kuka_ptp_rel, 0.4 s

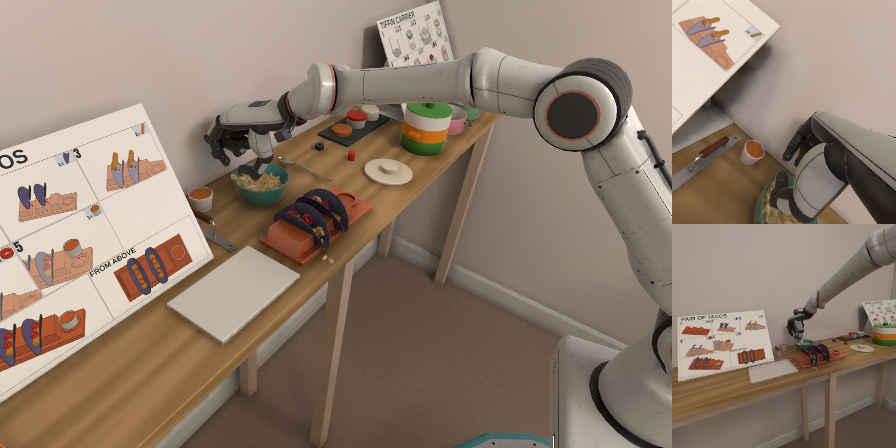R joints 16 41 69 19 25 -37, 890 -169 940, 24 -2 -97, 97 -7 24, 8, tips 24 46 154, 25 88 157, 9 62 105, -14 57 94, -30 55 85. Torso joints 437. Base. Camera 425 604 1491, 23 -76 -60, -93 -35 9

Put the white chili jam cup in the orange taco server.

PTP_REL {A1 -4.19, A2 2.58, A3 -4.12, A4 -22.12, A5 0.10, A6 11.87}
GRIP(32.2)
SET_thumb({thumb_x -5.3, thumb_y -19.7, thumb_z 10.8})
SET_index({index_x -3.2, index_y 16.0, index_z 7.9})
